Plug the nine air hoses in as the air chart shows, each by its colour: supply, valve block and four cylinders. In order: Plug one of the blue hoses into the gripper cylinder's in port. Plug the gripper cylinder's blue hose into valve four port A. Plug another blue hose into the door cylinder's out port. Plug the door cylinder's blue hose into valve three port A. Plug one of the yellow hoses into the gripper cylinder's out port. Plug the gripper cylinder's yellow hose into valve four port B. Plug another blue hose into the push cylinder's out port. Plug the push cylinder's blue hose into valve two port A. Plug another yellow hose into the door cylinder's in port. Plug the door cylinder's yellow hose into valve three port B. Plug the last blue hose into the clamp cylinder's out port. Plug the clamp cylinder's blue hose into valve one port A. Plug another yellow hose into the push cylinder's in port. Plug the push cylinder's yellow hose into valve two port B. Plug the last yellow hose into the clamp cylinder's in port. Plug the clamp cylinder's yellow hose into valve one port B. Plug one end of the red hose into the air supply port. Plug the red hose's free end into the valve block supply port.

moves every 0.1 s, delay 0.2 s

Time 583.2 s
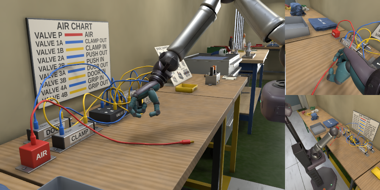C514 R503569449512588453403499475014t517526606i517568607m506543574r490540566l478539559e582462503

R508500506500473499500
R508501506500473499500
R507502506500473500500
R508503505500473500500
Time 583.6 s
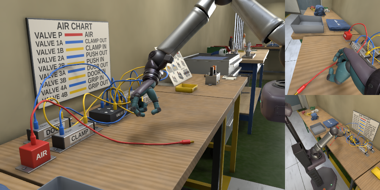C514 R506569452527588460417500444014t517526606i517568607m506543574r490540566l478539559e578464501

R508503504500473500500
R508504504500473500500
R508505503500473500500
R507505503500473500500
